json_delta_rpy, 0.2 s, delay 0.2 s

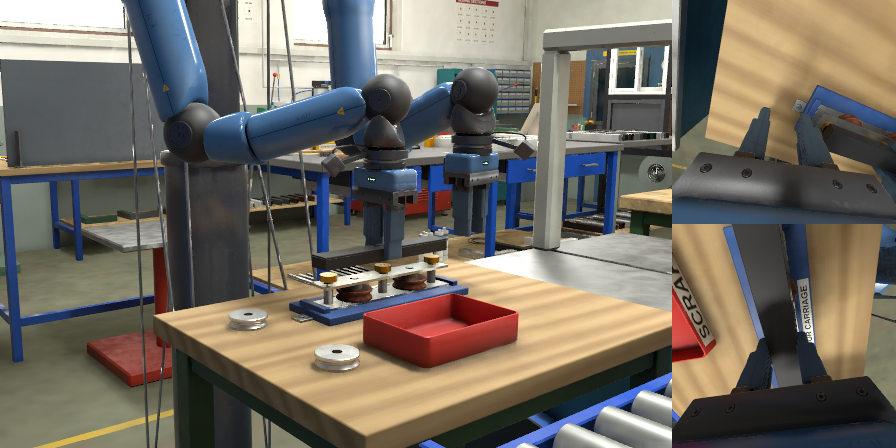R 412 20 964, 0 0 -100, -100 0 0, 33. L 417 205 979, 0 0 -100, 21 -98 0, 36. Base. Camera 1235 -698 1191, -78 60 -17, 61 80 0

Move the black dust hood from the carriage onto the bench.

{"right": {"grip": 0.23}}
